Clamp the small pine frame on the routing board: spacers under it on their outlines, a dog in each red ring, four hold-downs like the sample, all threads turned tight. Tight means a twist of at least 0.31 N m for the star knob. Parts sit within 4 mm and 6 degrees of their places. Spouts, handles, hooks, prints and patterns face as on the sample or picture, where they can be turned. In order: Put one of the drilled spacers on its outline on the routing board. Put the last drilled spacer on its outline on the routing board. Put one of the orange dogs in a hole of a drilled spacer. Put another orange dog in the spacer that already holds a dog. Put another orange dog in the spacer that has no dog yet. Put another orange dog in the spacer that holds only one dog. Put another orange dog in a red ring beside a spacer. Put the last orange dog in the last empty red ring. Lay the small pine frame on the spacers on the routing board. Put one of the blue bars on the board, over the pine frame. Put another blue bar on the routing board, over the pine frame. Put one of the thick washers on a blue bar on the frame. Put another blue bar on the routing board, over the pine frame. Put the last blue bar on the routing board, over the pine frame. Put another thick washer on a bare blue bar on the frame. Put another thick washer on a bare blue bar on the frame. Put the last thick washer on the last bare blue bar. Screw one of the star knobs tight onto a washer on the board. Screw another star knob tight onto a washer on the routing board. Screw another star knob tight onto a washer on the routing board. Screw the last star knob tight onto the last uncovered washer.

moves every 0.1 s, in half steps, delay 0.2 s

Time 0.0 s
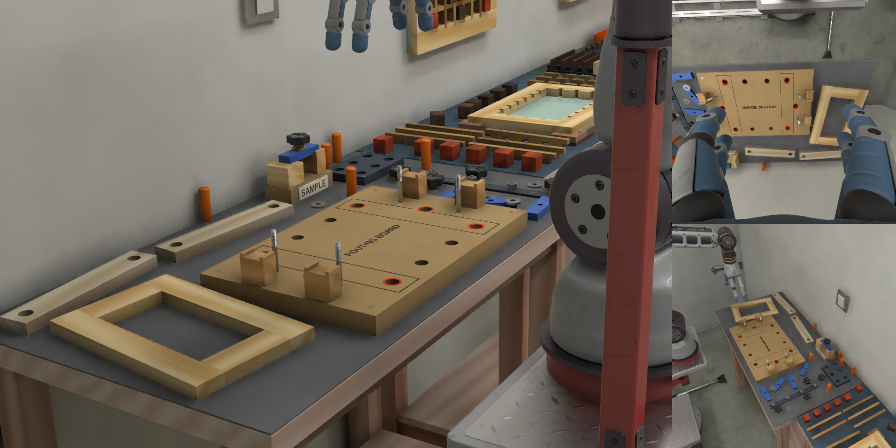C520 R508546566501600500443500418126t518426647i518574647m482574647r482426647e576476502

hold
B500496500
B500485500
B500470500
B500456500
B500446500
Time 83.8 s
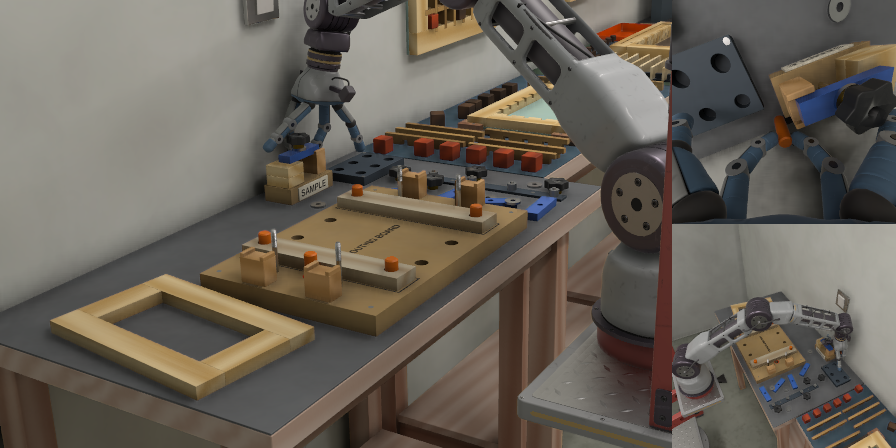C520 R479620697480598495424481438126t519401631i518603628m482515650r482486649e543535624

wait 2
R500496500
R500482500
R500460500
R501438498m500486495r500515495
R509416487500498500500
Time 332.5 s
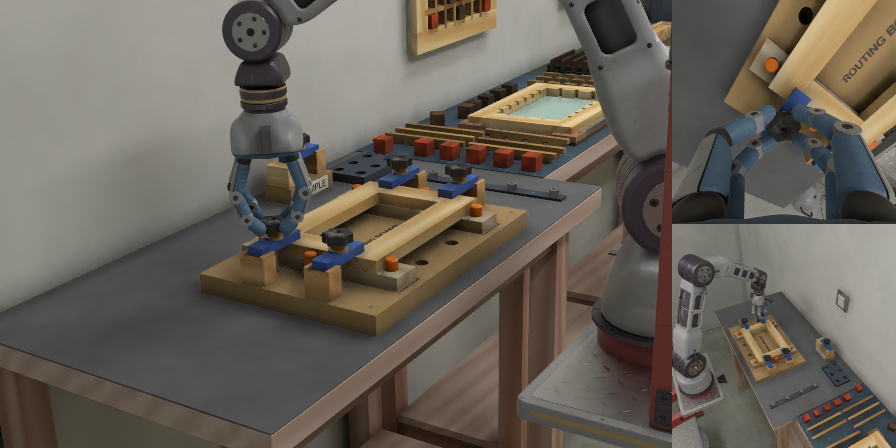C520 R471607575501600500600499508017t519483646i518517646m482517647r482483647e551499560

R502500501500404500500i500500499r500500499
R502500501499388502500t500495500i500504500m500506500r500496500
R500500500499386502500t499492501i500508500m500509500r500491500
R500500500500386500500t499491501m500509500r500491500
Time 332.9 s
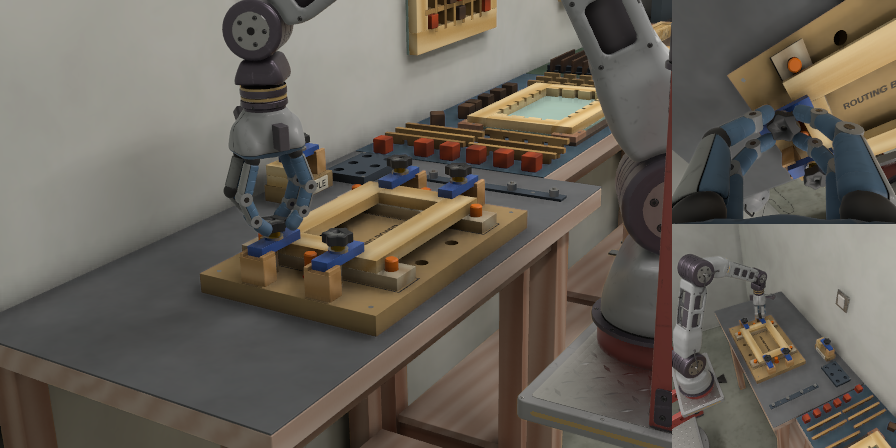C520 R471607575501600500582499557020t519482646i518518646m482518647r482481646e552499560

R500500500500384500500t499496500i500504500m500504500r500495500
R500500500500384500500t500499500r500499500
R500500500500386500500t500501500m500499500r500501500
R500500500500386500500
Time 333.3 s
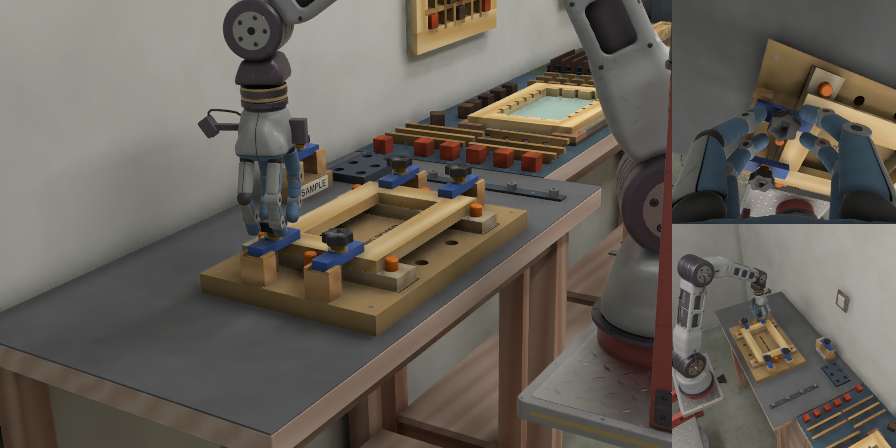C520 R471607575501600500513500599035t518474646i518525646m482526647r482473647e552499560

R500500500500386500500
R500500500500386500500
R500500500500384500500
R500500500500384500500
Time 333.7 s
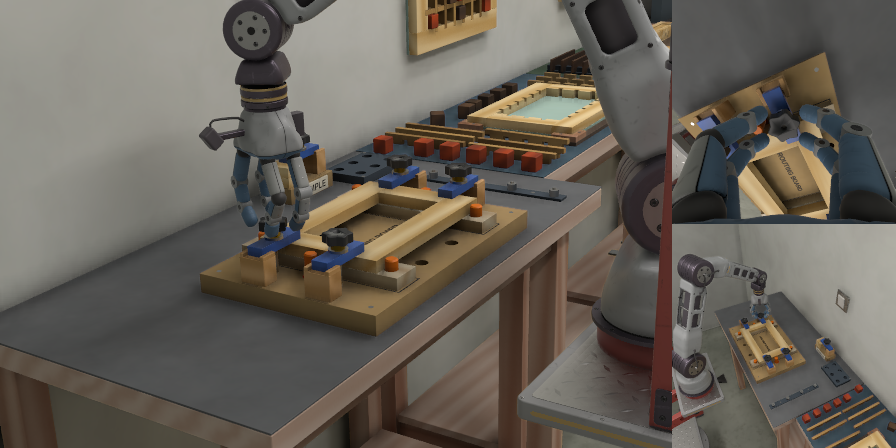C520 R471607575501600500436500577035t518475647i518525646m482526647r482474647e552499560

R500500500500386500500
R500500500500386500500
R500500500500386500500
R500500500500384500500
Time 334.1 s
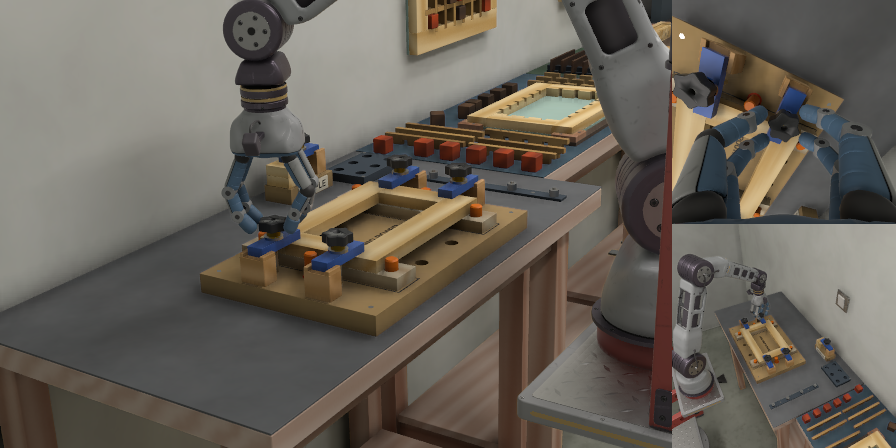C520 R471607575501600500400501504035t518475647i518525646m482526647r482474647e552499560

R500500500500384500500
R500500500500386500500
R500500500500386500500
R500500500500386500500
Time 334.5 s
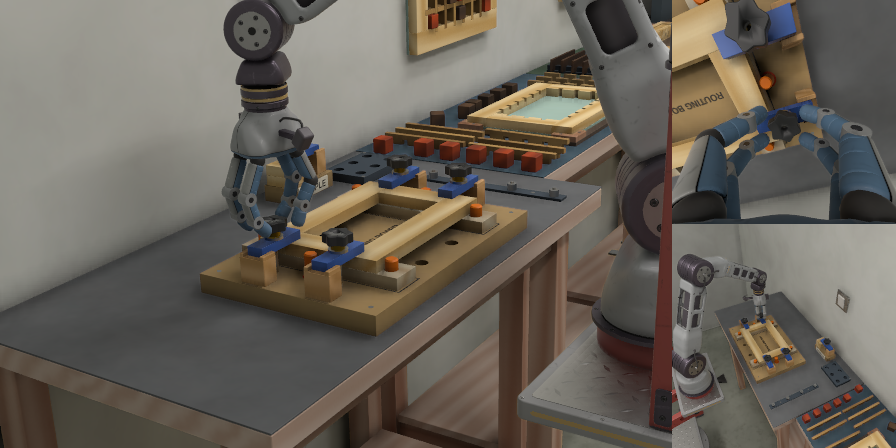C520 R471607575501600500430501429035t518475647i518525646m482526647r482474647e552499560

R500500500500392500500
R500500500500432500500
R500500500500474500500
hold
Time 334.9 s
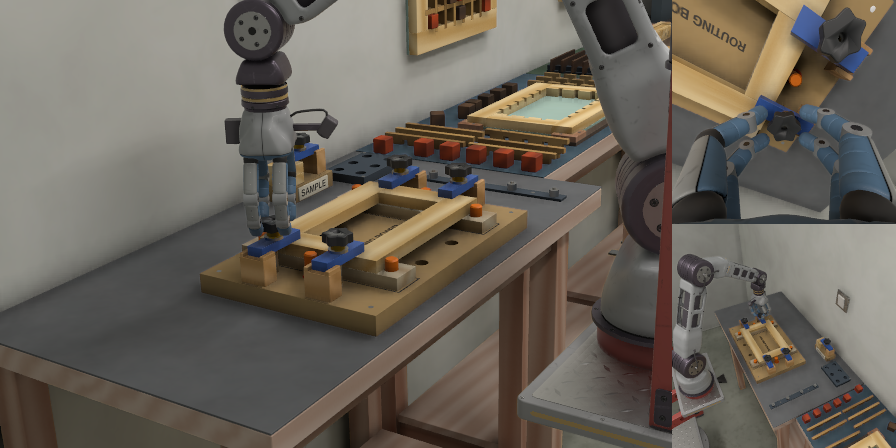C520 R471607575500600500500500400035t518475647i518525646m482526647r482474647e552499560

hold
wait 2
R500502500
hold
hold
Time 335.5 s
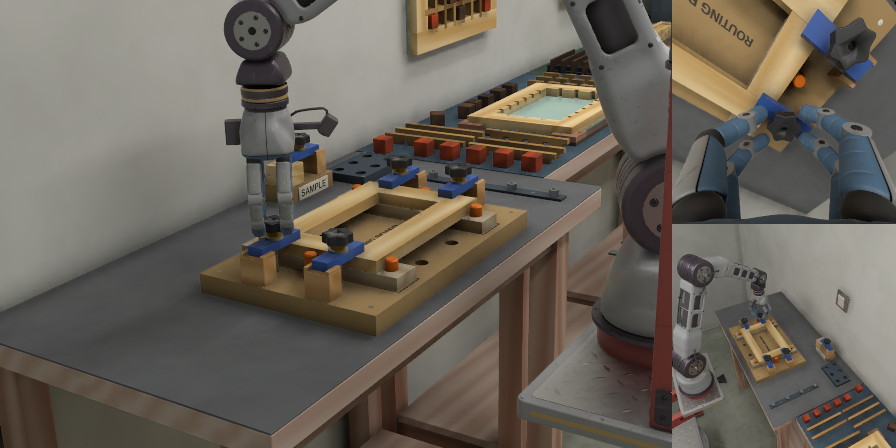C520 R471607575500600500504500400035t518475647i518525646m482526647r482474647e552499560

hold
R500500500500504500500t500503500i500497500m500496500r500503500
R500500500500510500500t500507500i500494500m500493500r500507500
R500500500500524500500t500510500i500491500m500490500r500510500
R500500500500544500500t500505500i500490500m500495500r500510500
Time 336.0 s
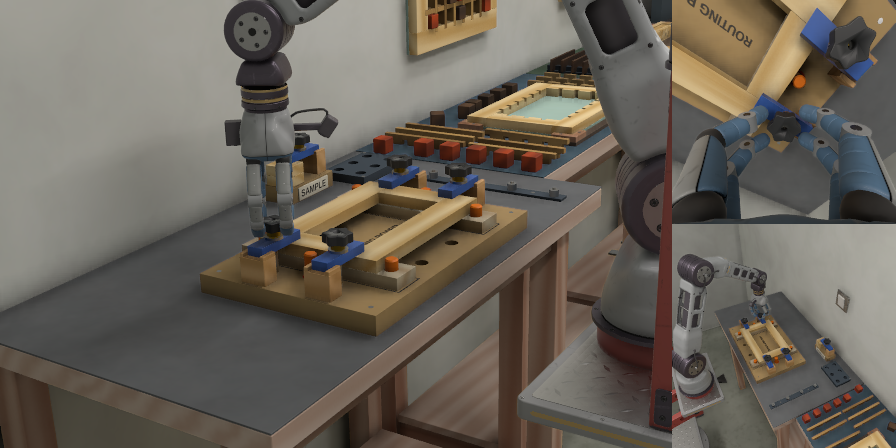C520 R471607575500600500502500400032t518476647i518524646m482524647r482475647e552499560

R500500500500572500500t500505500i500496500m500495500r500505500
R500500500500598500500t500501500i500500499m500498499r500501500
R500500500500610500500t500506498i500495498m500491497r500506497
R500500500500612500500t500509496i500487495m500485494r500513494
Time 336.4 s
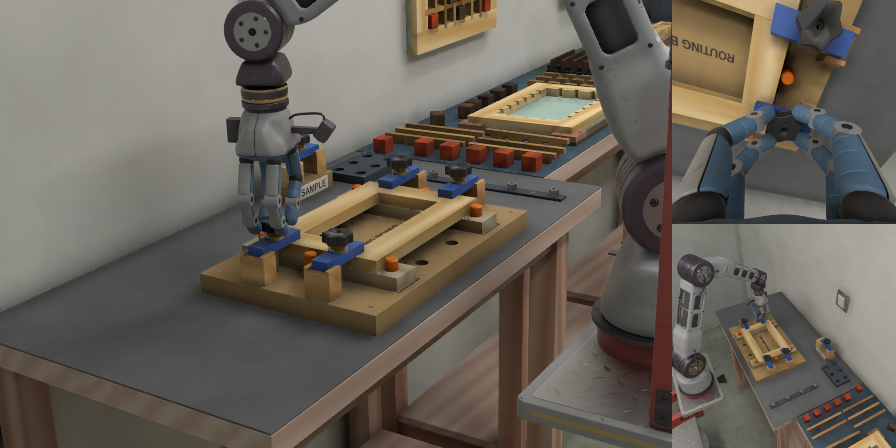C520 R471607575500600500463500407018t518483647i518517647m482518647r482483647e552499560

R500500500500614500500t500512495i500483494m500482493r500516493
R500500500500614500500
R500500500500614500500t500510496i500485494
R500498500500614500500i500486494
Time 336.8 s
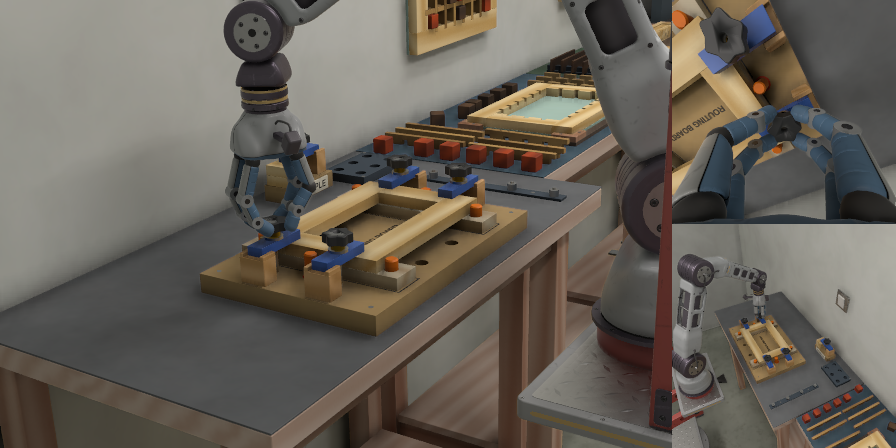C520 R471608575501600500407501463014t519485646i518515646m482516646r482485646e552499560

R500498500500614500500t500507498i500491497m500489496r500510497
R500500500500612500500
R500500500500612500500
R500500500500614500500t499507497
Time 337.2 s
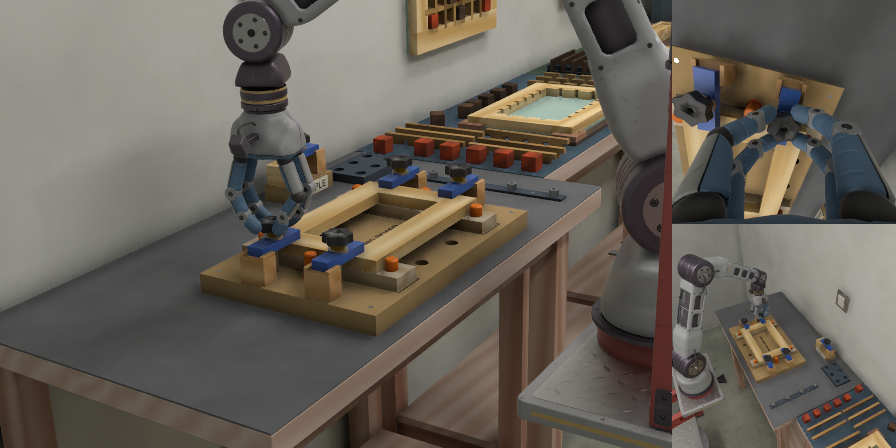C520 R471608575501600500406501534014t519485646i518515646m482516646r482485646e552499560

R500500500500614500500
R500500500500614500500
R502500501500614500500
R502500501500614500500t500509497i500489496m500487495r500511496
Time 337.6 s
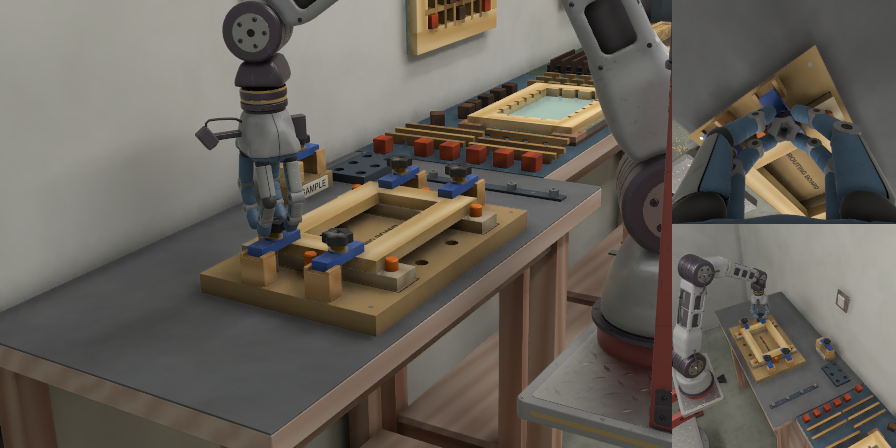C520 R471608575501600500460500592015t519484646i518515646m482516646r482484646e551499560

R500500500500614500500t500510496i500488495m500485494r500513495
R500500500500610500500t500512495i500487494m500483493r500514494
R500500500500584500500i500487495
R500500500500492500500i500488495
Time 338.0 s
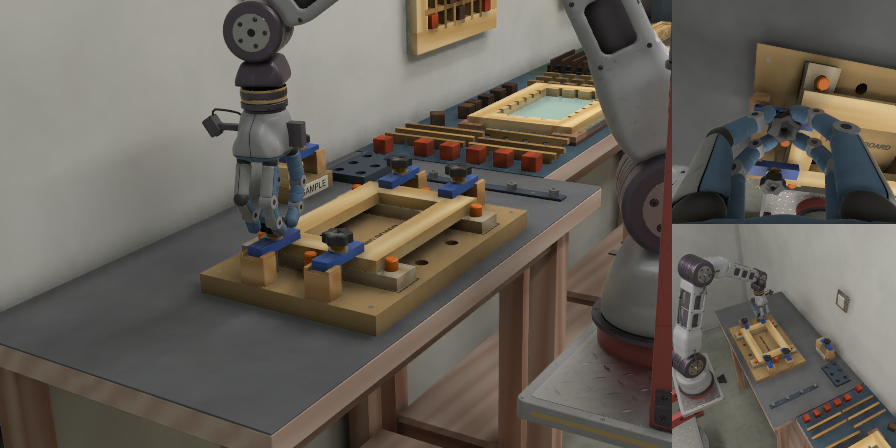C520 R471608575501600500548500588014t518484646i518514646m482517646r482485646e551499560

Rt500510496i500487495r500514494
hold
hold
hold
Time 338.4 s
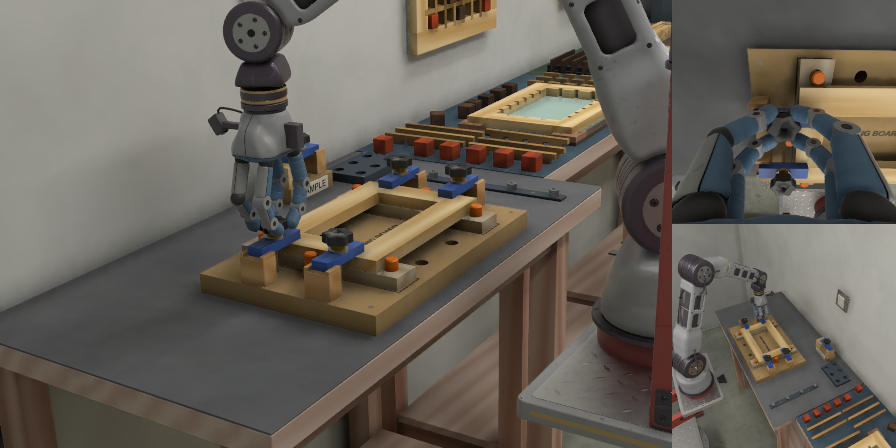C520 R471608575501600500553500585013t520486646i518515645m482515646r482485646e551499560

R500500500500506500500
R500500500500516500500t498512495i500481492m500480492r500521491
R500500500500528500500t498513494i500480491m500479491r500522490
R500500500500538500500t499511495i500484493m500481492r500518492
R500500500500544500500t499513494i500482492m500479491r500520491
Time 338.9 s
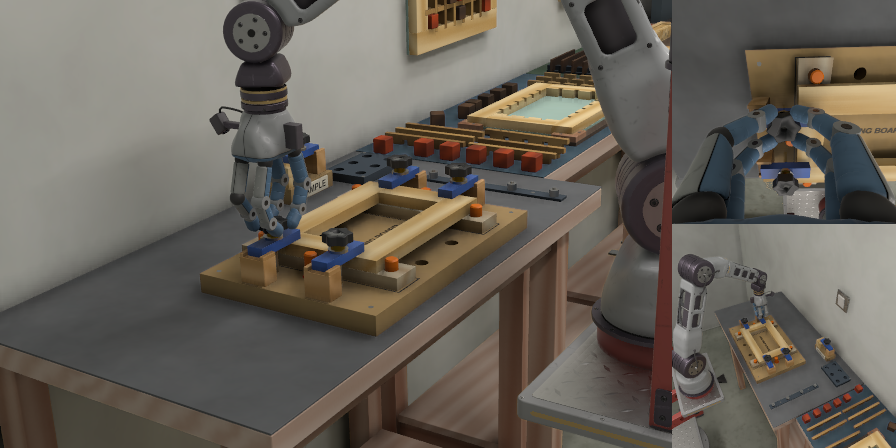C520 R471608575501600500558500582012t520486646i518514645m482516646r482485646e551499560

R500498500500542500500t499514494i500481491m500478490r500520491
R500498500500528500500
hold
hold
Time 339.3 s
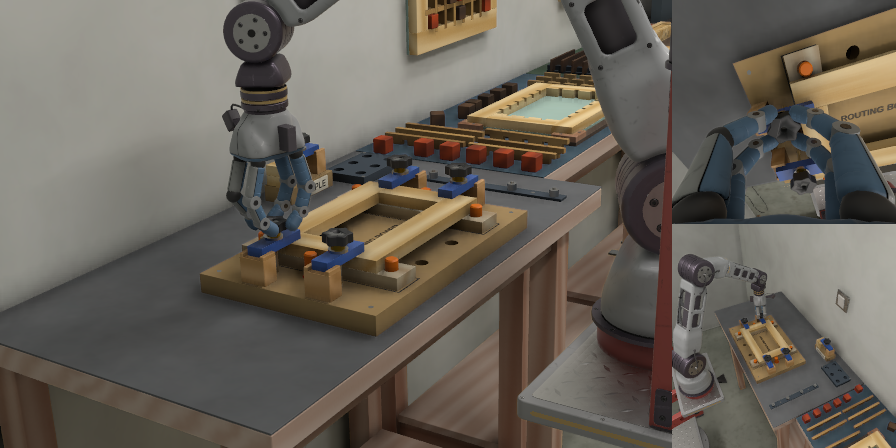C520 R471608575501600500578500563012t519486646i518514645m482516646r482486646e551499560

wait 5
R500496500t499511495i500485493m500482492r500517493
Rt499497499i500500498m500497497r500501498
Rt499482501i500518501m500515500r500483501
Rt500478501i500524502m500521501r500477501
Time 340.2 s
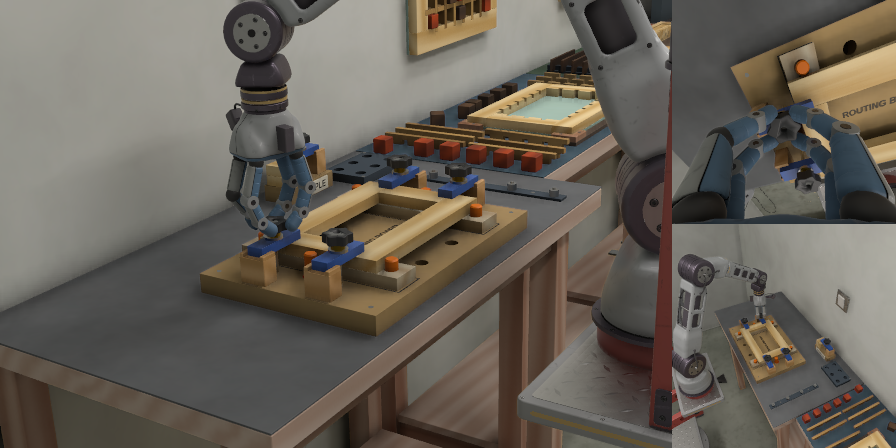C520 R471608575501600500580500560012t519486646i518514645m482516646r482486646e551499560

Rt500480501i500526502m500522501r500475501
R500496500t500491500i500513500m500512500r500487500
R503484504i500504500m500504500r500496500
R507466508
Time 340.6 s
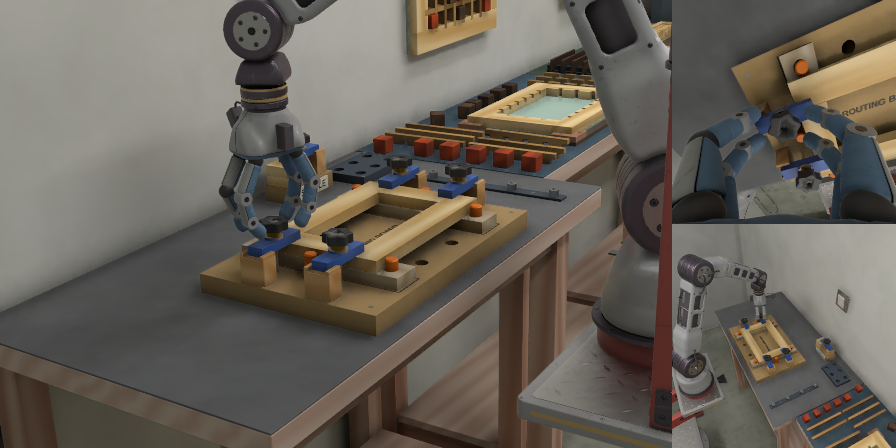C520 R471607575500600500581500559054t518464647i518535647m482534647r482466647e552499560

R516444525i500499500
R525428538
R531418548
R531422548
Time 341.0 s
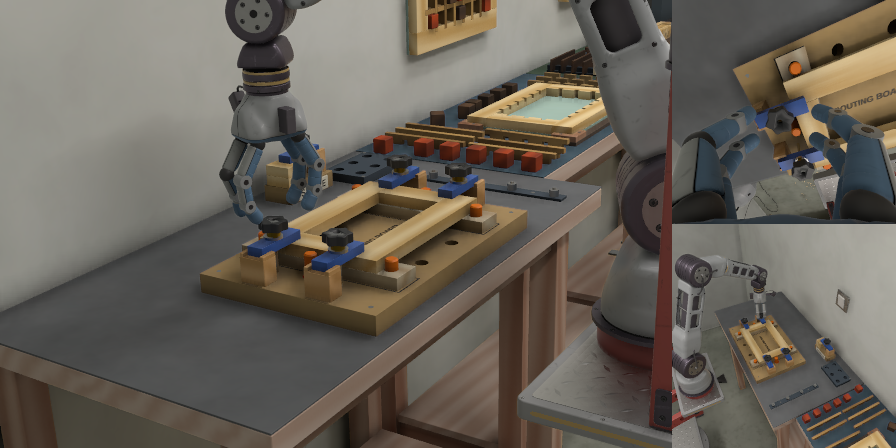C520 R472601577501600500581500559061t518462647i518539647m482538647r482462647e556497561

R525440538
R517462527
R509482514
hold
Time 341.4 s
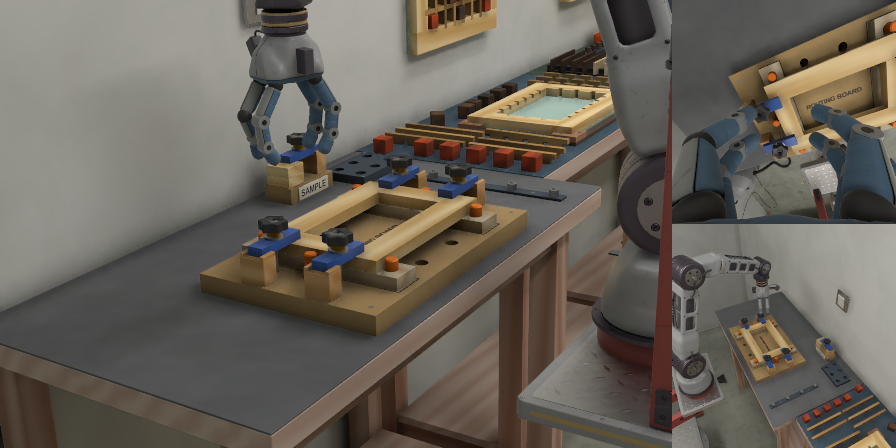C520 R478585587500600499581500558061t518462647i518538647m482538647r482462647e565495561

R500500500
R500500500
hold
hold
R500502500
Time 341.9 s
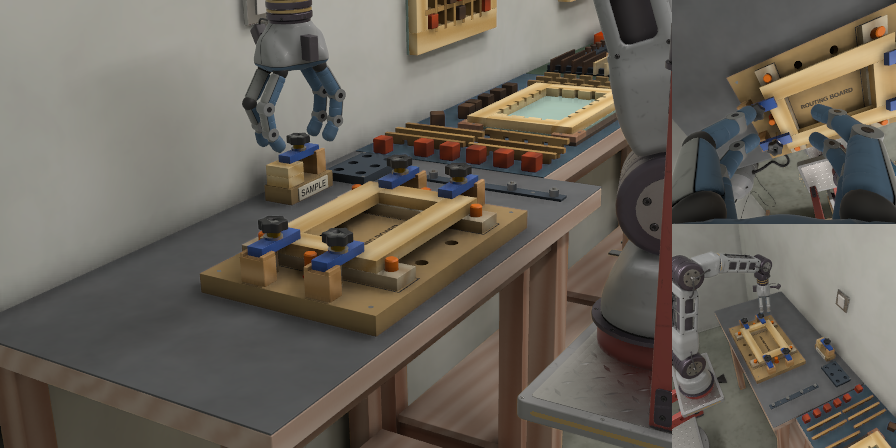C520 R479582588501600500581500558061t518462647i518538647m482538647r482462647e566494561

hold
R498502499
hold
hold
hold
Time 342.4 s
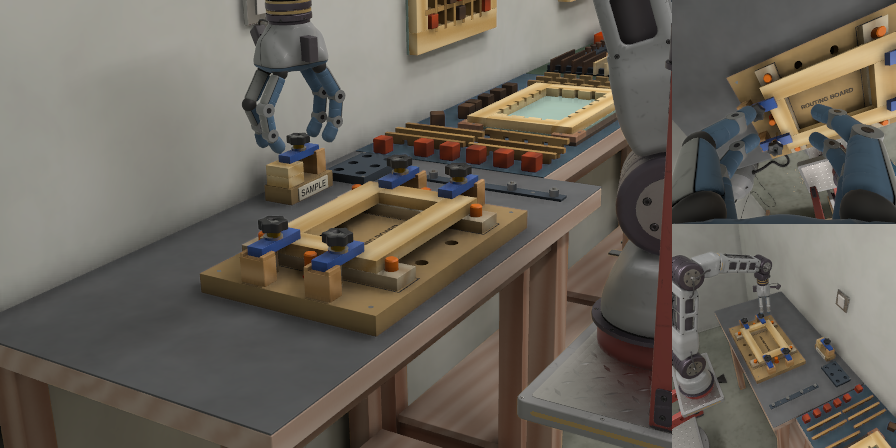C520 R479583588501600500581500558061t518462647i518538647m482538647r482462647e566494562

hold
hold
hold
hold
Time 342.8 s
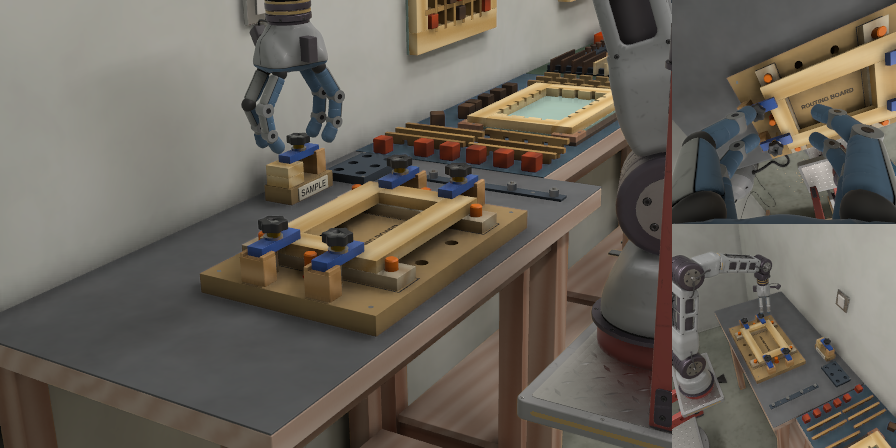C520 R479583588501600500581500558061t518462647i518538647m482538647r482462647e565494562

hold
hold
hold
hold
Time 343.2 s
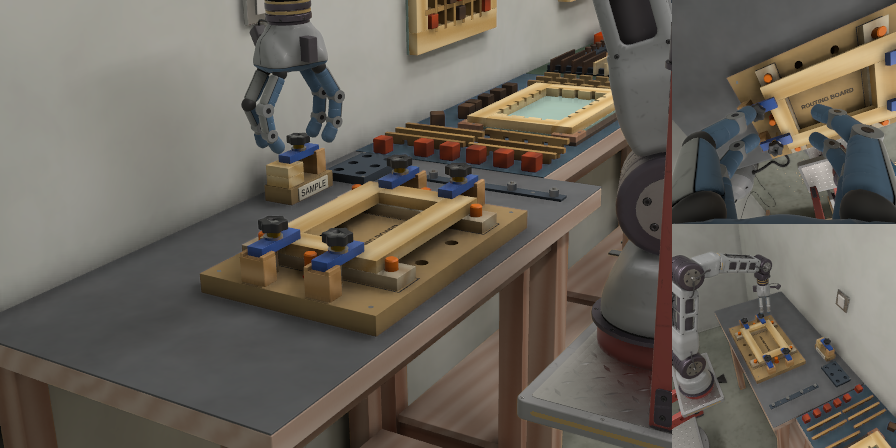C520 R479583588501600500581500558061t518462647i518538647m482538647r482462647e565494562

done
